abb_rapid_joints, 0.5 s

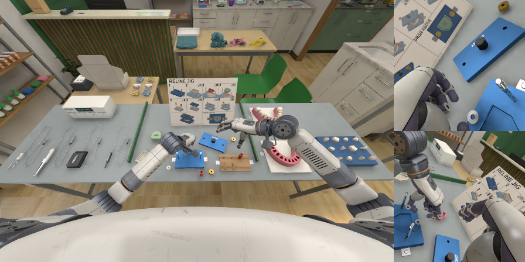R joints 14 51 -25 121 76 -54 -15, 446 -145 208, 2 32 -95, 59 76 27, 96, tips 15 -12 123, 23 106 124, 6 106 125, -10 40 66, -21 39 60. L joints 14 19 -42 105 14 -67 17, 476 39 55, 0 0 -100, -87 49 0, 19, tips 17 -22 107, 17 -69 107, 6 -44 74, -10 -40 66, -21 -39 59. Torso joints 870. Base. Head 0 54. Camera 123 0 712, 58 0 -81, 0 -100 0
T_ROB_R: MoveAbsJ [13.6,51.0,-24.6,120.7,76.2,-53.8,-15.2], vmax, fine, tool0;
T_ROB_R: g_MoveTo 96.0;
T_ROB_R: Set_thumb [15.1,-12.3,123.0];
T_ROB_R: Set_index [23.3,105.5,124.3];
T_ROB_R: Set_middle [5.9,106.3,125.3];
T_ROB_R: Set_ring [-9.8,40.0,66.0];
T_ROB_R: Set_little [-21.2,38.5,60.2];
T_ROB_L: MoveAbsJ [14.1,18.8,-41.7,105.4,13.5,-67.1,16.8], vmax, fine, tool0;
T_ROB_L: g_MoveTo 19.2;
T_ROB_L: Set_thumb [16.6,-21.9,106.5];
T_ROB_L: Set_index [17.1,-68.5,107.4];
T_ROB_L: Set_middle [6.4,-43.7,73.8];
T_ROB_L: Set_ring [-9.6,-40.0,66.2];
T_ROB_L: Set_little [-21.0,-39.3,59.3];
Set_torso [870.5];
Set_base [0.0,0.0,0.0];
Set_head [0.1,54.3];

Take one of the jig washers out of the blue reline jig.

T_ROB_R: Set_thumb [14.9,-12.0,123.1];
T_ROB_R: Set_index [23.1,105.6,124.2];
T_ROB_R: Set_middle [6.0,106.3,125.3];
T_ROB_R: Set_ring [-9.7,40.0,66.6];
T_ROB_R: Set_little [-20.9,38.4,60.0];
T_ROB_L: MoveAbsJ [13.6,18.8,-41.9,104.1,13.2,-65.4,16.6], vmax, fine, tool0;
T_ROB_L: g_MoveTo 17.8;
T_ROB_L: Set_thumb [17.2,-23.8,106.7];
T_ROB_L: Set_index [16.9,-69.3,107.8];
T_ROB_L: Set_middle [6.4,-43.7,74.6];
T_ROB_L: Set_ring [-9.4,-39.8,66.3];
T_ROB_L: Set_little [-20.7,-39.3,59.5];
Set_base [0.0,0.1,0.0];
